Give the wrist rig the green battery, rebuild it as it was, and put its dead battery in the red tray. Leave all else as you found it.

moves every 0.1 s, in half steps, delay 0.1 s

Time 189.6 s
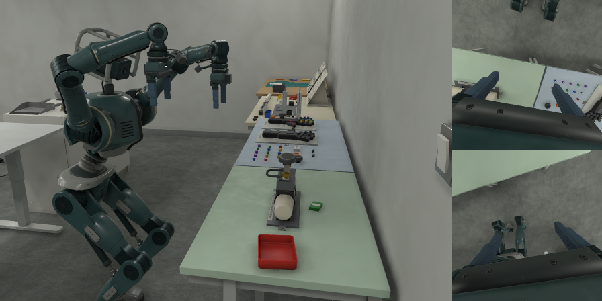C518 R447564576499600500476500403110e379537562 L496580643500600500524500597110e450542700

hold
R499500498
R497500495500502500500
R493498487500506497500
R488498479499510496500
R482500471501514494500
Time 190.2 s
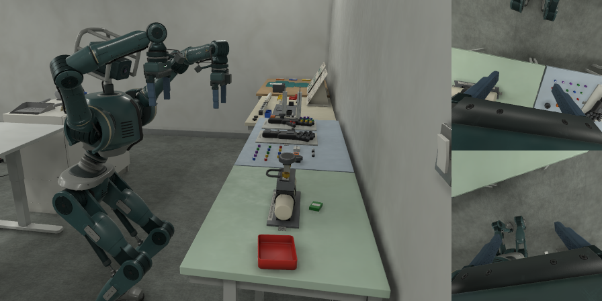C518 R446564574501600501473501404110e377538560 L496580643499600500524500597110e450542700

R476502463501518494500e465510486
R471502457503522493500e460514485
R468504452504524492500e454520481
R464510447506528491500e449526477
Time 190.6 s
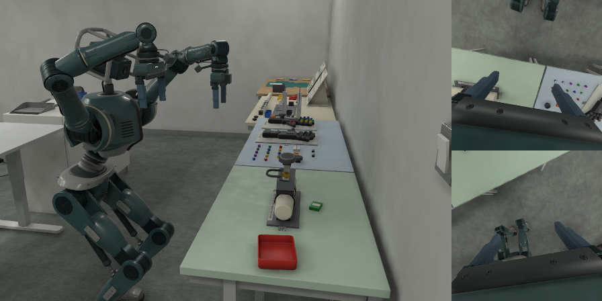C518 R442564568505600501462503408110e371540558 L496580643499600500524500597110e450542700

R460516445506530491500e447534474
R459522446507530490500e446542472
R460530447509530491500e447548471
R462538451511530492500e451556469
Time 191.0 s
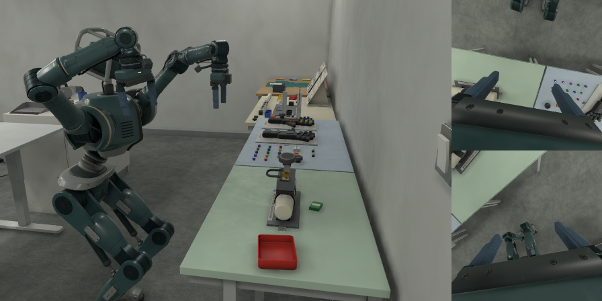C518 R434567556513599504444511418110e360547552 L496580643499600500524500597110e450542700

R466544456513530491500e455564468
R473552463516528491500e461572469
R483558473519526492500e471578469
R494562485519522492500e482582471
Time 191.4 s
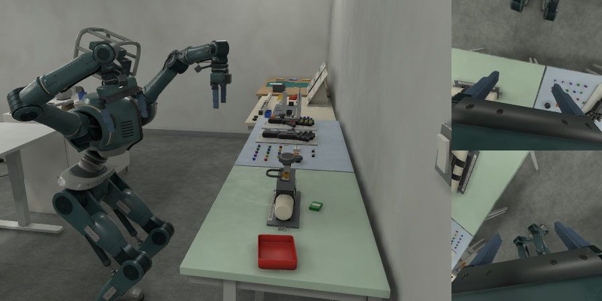C518 R426578546522597512427524436110e348565544 L496580643499600500524500597110e450542700

R505564497518518494500e495582472
R516562508519514496500e509578474
R524558520519510496500e520578476
R529554531519506499500e529572479
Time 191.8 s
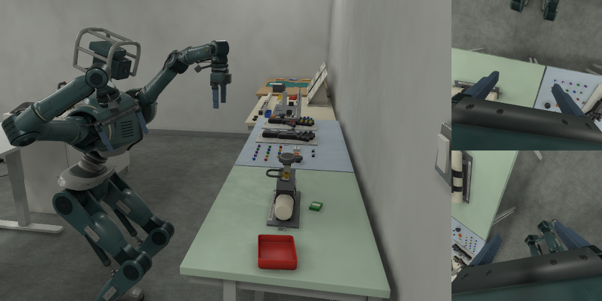C518 R427590545528594521421535449110e348579539 L496580643500600500524500597110e450542700

R535546539517504503500e539562482
R537540548515500504500e547554486
R536534553513498505500e551544488 Le499498498
R535526556511496509500e556532492 Le500500500
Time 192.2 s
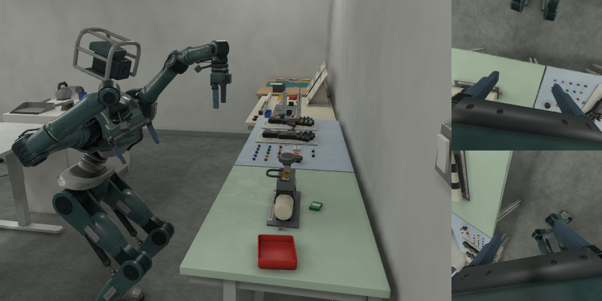C518 R434600553528591532420540456110e356593535 L496580643500600500524500597110e450542700

R536518560509494509500e563522492
R534514562505492511500e564512493
R529510561501490512500e564500496
R526504560495490511500e562492500
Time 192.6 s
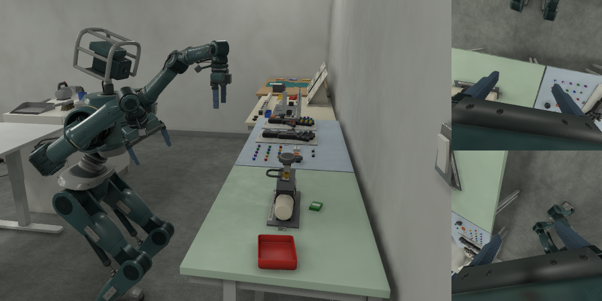C518 R441605566520590539419537455110e369598534 L496580643500600500524500597110e450542700

R523500560493492510500e560484504 Le501498502
R520500555490494510500e556476506 Le501502502
R516498550487494509500e550472508
R513496545484494509500e550466511
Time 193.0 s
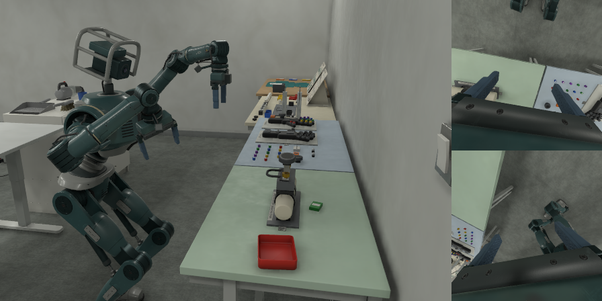C518 R446606578511593535419528449110e382595535 L496580643500600500524500597110e450542700

R509496540483496507500e543466511
R507496534482498506500e537462513
R505494528482500506500e528460512
R502494523482500506500e524460513
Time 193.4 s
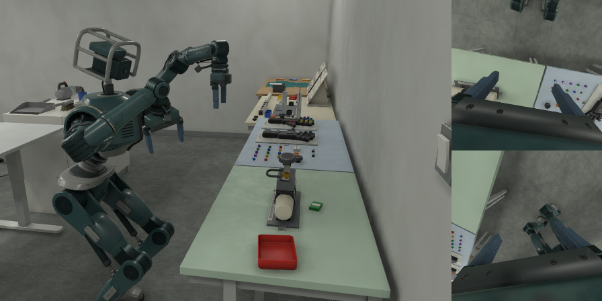C518 R448605587504597523419516443110e392587537 L496580643500600500524500597110e450542700

R501496519482500503500e522464514
R500496514484502502500e517468513
R500496510485502503500e514470512
R500496507487502502500e514474512
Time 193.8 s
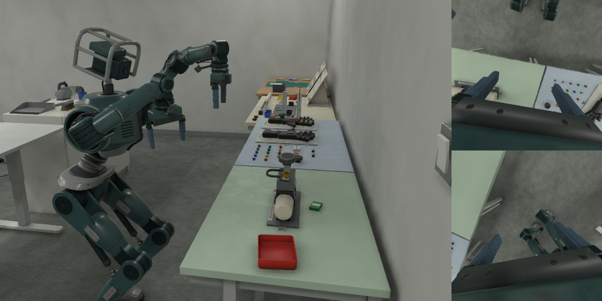C518 R449604591501600510418507442110e397579540 L496580643500600500524500597110e450542700

R499496506490502500500
R498498504493502500500e502482506
R500498503496502501500
hold
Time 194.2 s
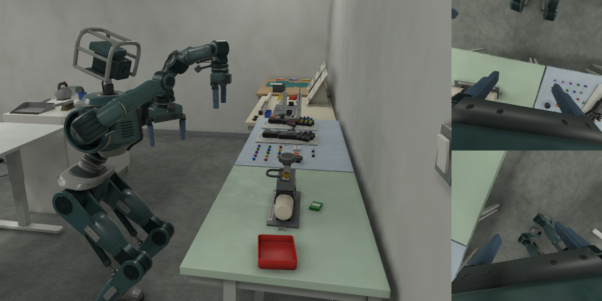C518 R448603592500600501418501443110e399574542 L496580643500600500524500597110e450542700

hold
hold
B502499500
B506495500
B512490500
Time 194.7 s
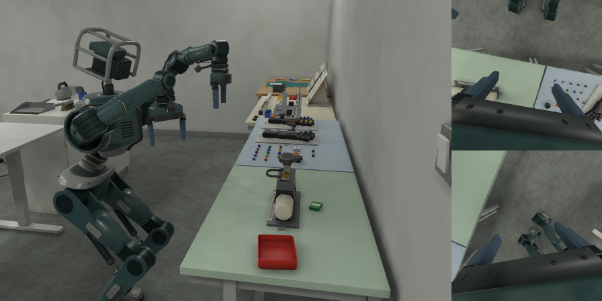C518 R449603593500600500417500444110e399574542 L496580643500600500524500597110e450542700

B519485500
B525481500
B530478500
B534474500
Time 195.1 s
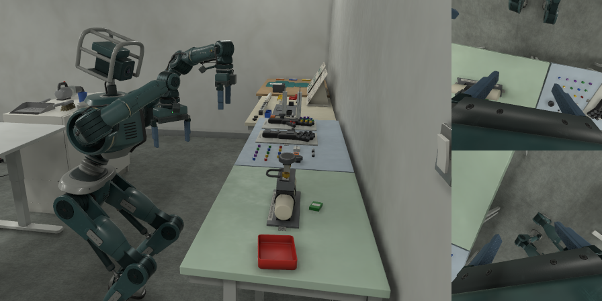C518 R456603584500600500417500444110e407574532 L503580634500600500524500597110e459542690

B538471500
B541468500
B544466500
B547464500
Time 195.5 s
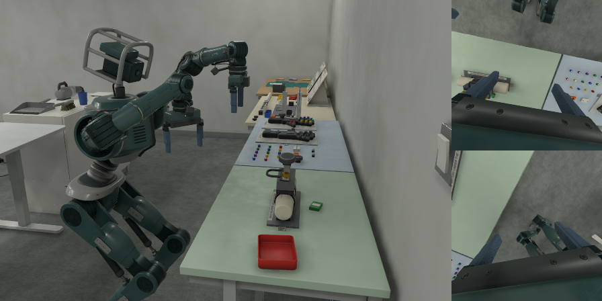C518 R469603567500600501417500444110e421574514 L516580618500600500524500597110e472542672

B549463500
B550462500
B550462500
B549462500
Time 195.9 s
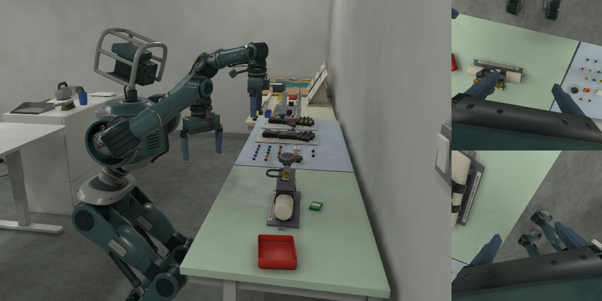C518 R483603549500600501417500444110e434574499 L531580600500600500524500597110e485542657

B547463500
B545465501
B542468501
B539470500
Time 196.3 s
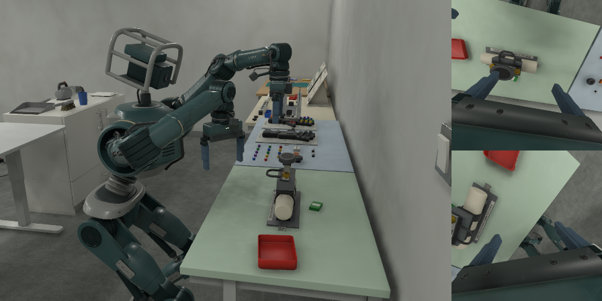C518 R500603528500600501417500444110e450574478 L547580579500600500524500597110e501542636

B535473500
B531477500
B526481500
B520484500
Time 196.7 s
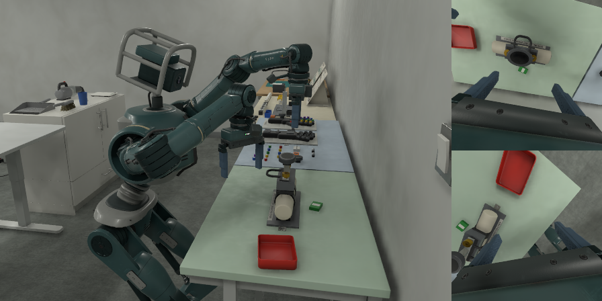C518 R512603513500600501417500444110e462574463 L559580564499600500524500597110e513542621

B514488500
B508493500
hold
hold
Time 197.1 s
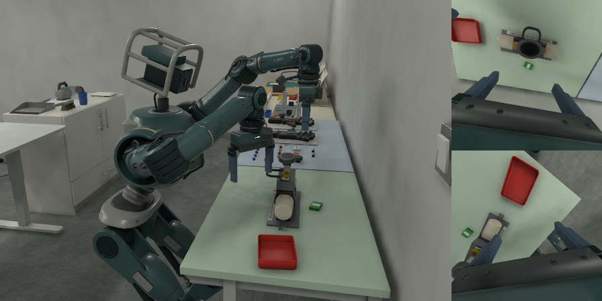C518 R517603506500600501417500444110e467574456 L564580557499600500524500597110e518542614

hold
hold
hold
L500500500500462500500
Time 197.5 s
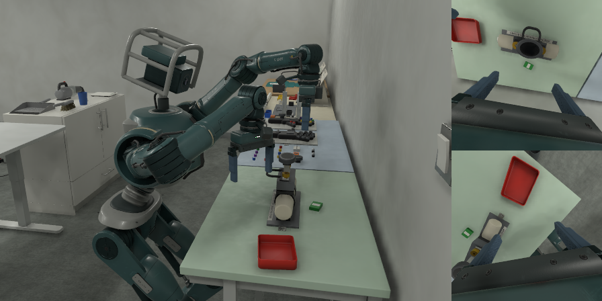C518 R517603507500600501417500444110e467574456 L564580558500600500524500597110e518542614

L500500500500422500500
L500500500500406500500e499498498
L500500500500406500500e505504504
L500500500500406500500
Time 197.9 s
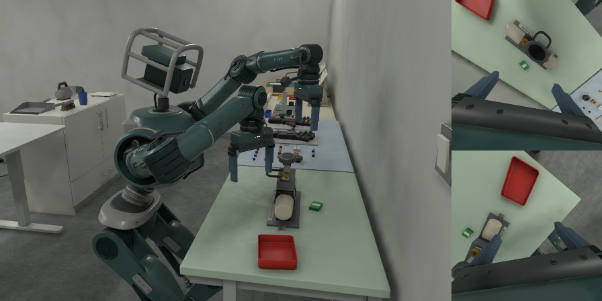C518 R517603507500600501417500444110e467574456 L564580557499600500462500593110e518542614

L500500500500406500500
L500500500500404500500e500500500
L496502501500410500470
L476508507500436500500
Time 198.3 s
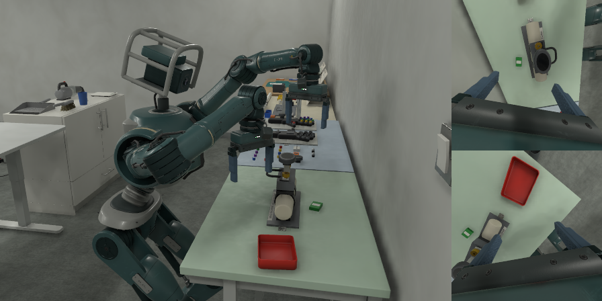C518 R517603507500600501417500444110e467574456 L564580558499600500412499548109e518541614

L450514513500462500500e484468550
L431528517499472498500e479464564
L427542518499472498500e483472562
L449550512500482500500e499492543
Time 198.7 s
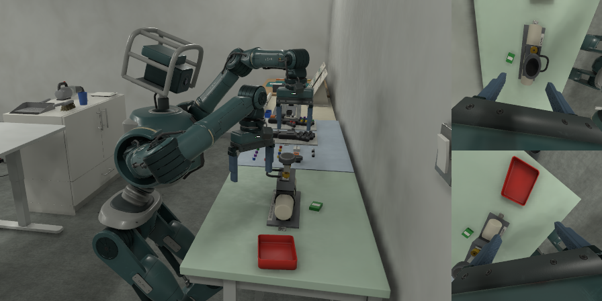C518 R517603507500600501417500444110e467574456 L551586561500600500403500524080e514535626

L481548504e512506521
L498532501e512508506
hold
L500500500500500500500
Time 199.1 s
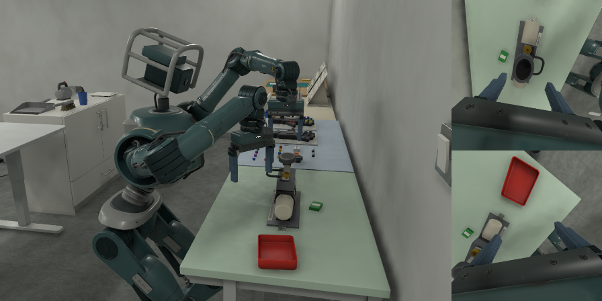C518 R517603507500600501417500444110e467574456 L548593561500600500402500521080e515536629

hold
hold
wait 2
L505524497500500500490
L511550495
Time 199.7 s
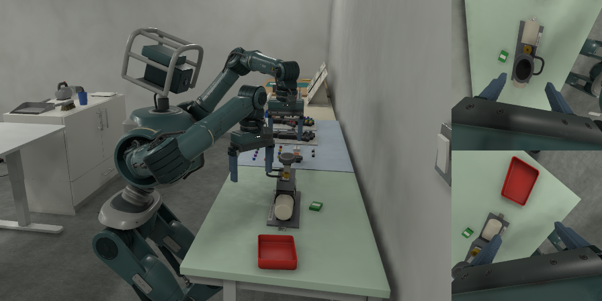C518 R517603507500600501417500444110e467574456 L549593561500600500402500521080e515536629

L513570493
L511574495500498500500
L506562498
L503542500
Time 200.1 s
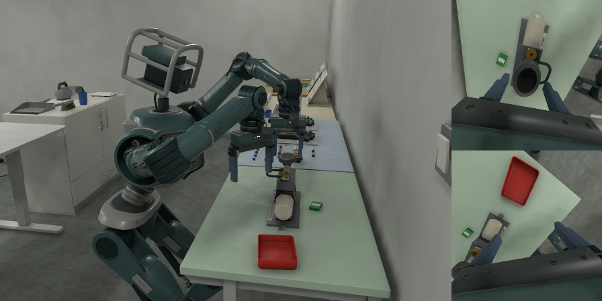C518 R517603507500600501417500444110e467574456 L551608560500600500402500520070e520540628

L500520500
hold
hold
L500498500500500500460
L500498500500500500460
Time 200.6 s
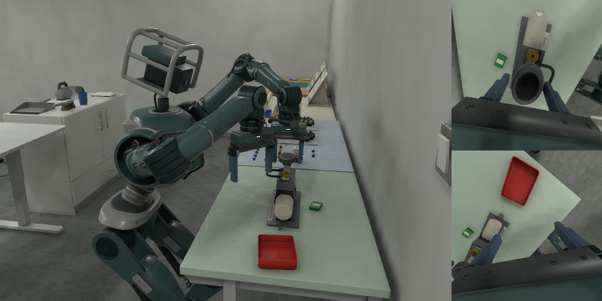C518 R517603507500600501417500444110e467574456 L551612560500600500402500520070e521541627

L500500500500500500460
L500500500500500500460e494496495
L502500499500500500490e494496495
L502500499500500500490e499498498
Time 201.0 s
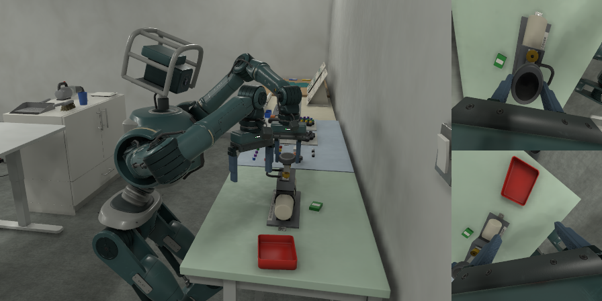C518 R517603507500600501417500444110e467574456 L551611560500600500402500520054e521541627

L502498499500500500490
L502482499
L502462499
L502440499
